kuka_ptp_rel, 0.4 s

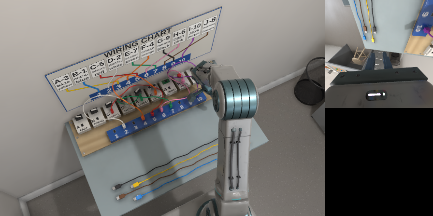R joints 22 34 3 110 -36 51 -87, 452 -244 195, -27 -36 -89, 96 1 -29, 22. Torso joints 589. Base. Camera 41 237 1358, 39 -20 -90, -44 -90 1

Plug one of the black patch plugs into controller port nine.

PTP_REL {A1 -18.65, A2 5.12, A3 -16.35, A4 18.51, A5 -36.63, A6 -16.32, A7 48.03}
